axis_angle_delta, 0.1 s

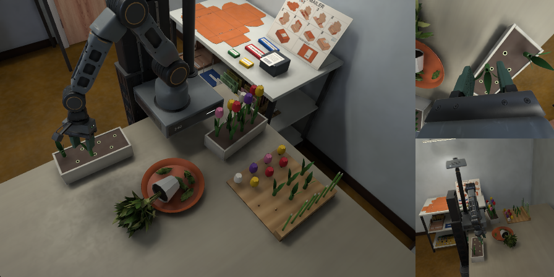R 108 -408 190, 19 -18 -97, -74 -68 -2, 45. Base. Camera 895 -476 1058, -49 41 -77, 59 81 5

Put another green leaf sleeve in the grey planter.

position: -2.5 -4.0 -0.6; rotation: -0.56 0.02 0.83 0.9; gripper: 4.4
base: 0.0 0.0 0.0
